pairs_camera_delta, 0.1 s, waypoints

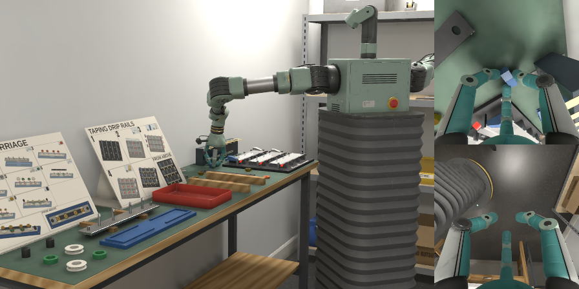R 760 -53 2748, 2 99 10, 86 -7 51, 37, tips 0 -27 146, 23 14 147, -23 13 146. L -16 87 2597, -10 94 31, -86 -24 45, 24, tips 0 19 147, 18 -11 147, -18 -10 147. Base. Camera 505, 0 -99 -16

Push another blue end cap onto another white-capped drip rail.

R: position x=+0 y=+0 z=+0 rotation rx=-0.4 ry=+0.0 rz=-0.3 grip=+1 thumb thumb_x=+0 thumb_y=+1 thumb_z=+0 index index_x=+0 index_y=+0 index_z=+0 middle middle_x=+0 middle_y=+0 middle_z=+0 | L: position x=+0 y=-1 z=+0 grip=-6 thumb thumb_x=+0 thumb_y=-4 thumb_z=-2 index index_x=-6 index_y=+4 index_z=-3 middle middle_x=+6 middle_y=+3 middle_z=-3 | base forward=+0 left=+0 turn_left=-0.1
